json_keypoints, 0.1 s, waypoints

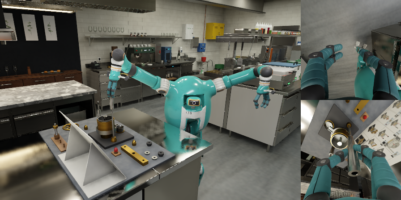R 407 -606 338, 1 -20 -98, 98 -19 5, 11, tips 0 -14 145, 12 13 146, -12 17 146. L 364 385 217, -1 0 -100, 27 -96 0, 40, tips 0 29 145, 12 -28 146, -12 -28 146. Base. Camera 1555 -508 658, -95 11 -30, 11 99 0
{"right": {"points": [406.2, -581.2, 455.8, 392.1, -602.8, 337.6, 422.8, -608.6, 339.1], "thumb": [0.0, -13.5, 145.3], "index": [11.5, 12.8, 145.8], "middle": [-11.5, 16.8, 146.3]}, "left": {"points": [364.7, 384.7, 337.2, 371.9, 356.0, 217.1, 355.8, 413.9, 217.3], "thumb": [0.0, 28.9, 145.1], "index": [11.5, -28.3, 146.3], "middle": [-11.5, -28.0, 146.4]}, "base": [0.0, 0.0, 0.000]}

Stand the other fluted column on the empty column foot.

{"right": {"points": [406.1, -580.3, 445.9, 398.1, -603.2, 327.9, 418.4, -607.0, 329.1], "thumb": [0.0, 5.0, 136.9], "index": [11.5, 0.7, 140.8], "middle": [-11.5, -4.9, 136.5]}, "left": {"points": [364.6, 383.9, 337.7, 371.5, 356.1, 217.3, 355.8, 414.0, 218.0], "thumb": [0.0, 29.0, 145.1], "index": [11.5, -28.4, 146.3], "middle": [-11.5, -28.1, 146.4]}, "base": [0.5, 0.2, -0.001]}
